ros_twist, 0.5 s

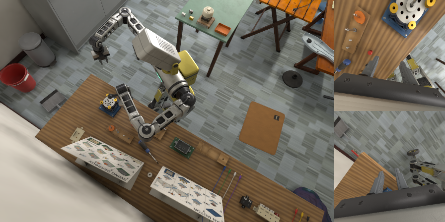R 358 -386 162, 0 0 -100, -100 7 0, 30. L 351 -4 158, 0 -1 -100, -62 -78 0, 58. Base. Camera 407 579 1394, -20 -31 -93, -88 48 3

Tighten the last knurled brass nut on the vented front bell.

right_twist: {linear: {x: 0.000, y: 0.000, z: 0.000}, angular: {x: 0.00, y: 0.00, z: 0.00}}
right_gripper: {position: 0.030}
left_twist: {linear: {x: 0.000, y: 0.086, z: 0.011}, angular: {x: 0.00, y: 0.00, z: 0.13}}
left_gripper: {position: 0.058}
cmd_vel: {linear: {x: 0.000, y: 0.000}, angular: {z: 0.000}}
